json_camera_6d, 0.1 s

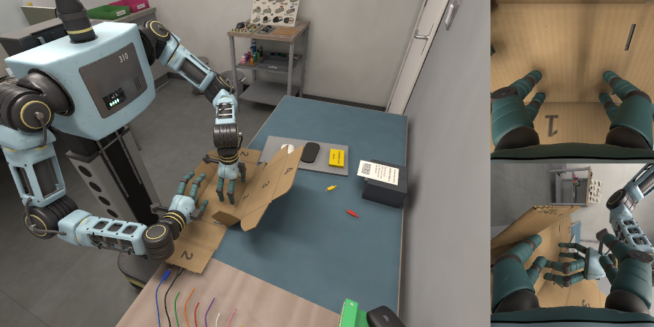R -144 80 802, 28 -49 83, 0 -86 -51, 83, tips 19 -50 131, 19 50 131, -19 50 131, -19 -50 131. L -42 85 880, 6 74 67, 35 -64 68, 84, tips 19 50 131, 19 -50 131, -19 -50 131, -19 50 131. Base. Camera 1467, -6 -74 -67
{"right": {"position": [-0.144, 0.080, 0.802], "rotation": [-0.960, -0.142, 0.241, 0.000, -0.862, -0.507], "gripper": 0.083, "thumb": [0.019, -0.050, 0.131], "index": [0.019, 0.050, 0.131], "middle": [-0.019, 0.050, 0.131], "ring": [-0.019, -0.050, 0.131]}, "left": {"position": [-0.042, 0.085, 0.880], "rotation": [-0.935, -0.196, 0.296, 0.350, -0.644, 0.681], "gripper": 0.084, "thumb": [0.019, 0.050, 0.131], "index": [0.019, -0.050, 0.131], "middle": [-0.019, -0.050, 0.131], "ring": [-0.019, 0.050, 0.131]}, "base": [0.000, 0.000, 0.000]}

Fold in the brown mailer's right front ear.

{"right": {"position": [-0.141, 0.086, 0.793], "rotation": [-0.953, -0.160, 0.258, 0.006, -0.860, -0.510], "gripper": 0.084, "thumb": [0.019, -0.050, 0.131], "index": [0.019, 0.050, 0.131], "middle": [-0.019, 0.050, 0.131], "ring": [-0.019, -0.050, 0.131]}, "left": {"position": [-0.041, 0.090, 0.886], "rotation": [-0.934, -0.199, 0.295, 0.352, -0.645, 0.678], "gripper": 0.081, "thumb": [0.019, 0.049, 0.131], "index": [0.019, -0.049, 0.132], "middle": [-0.019, -0.051, 0.132], "ring": [-0.019, 0.050, 0.131]}, "base": [0.000, 0.000, 0.000]}
